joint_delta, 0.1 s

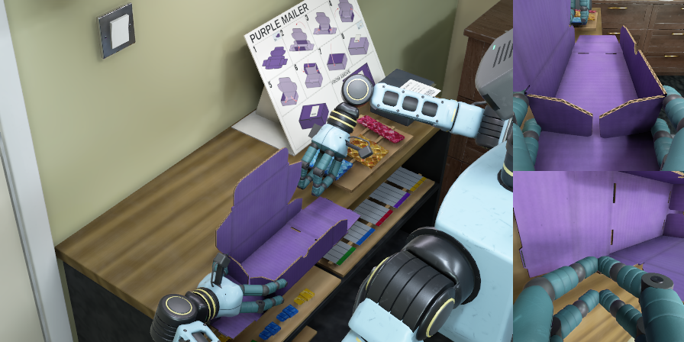R joints 50 39 -48 83 95 -80 -66, 523 -113 859, -4 67 -74, -9 74 67, 0, tips 19 -7 131, 19 6 131, -19 7 131, -19 -6 131. L joints 6 35 -9 94 107 -77 9, 445 145 830, 9 -95 -30, -100 -9 0, 112, tips 18 61 131, 19 -67 130, -19 -66 131, -19 62 133. Torso joints 631. Base. Camera -275 907 1879, 54 -58 -61, -73 -69 1

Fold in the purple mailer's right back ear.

R498501502501501502498500t500503499i500495498m500495498r500505498 L499497499497500500498485t500483503i500524506m500546504r500459504
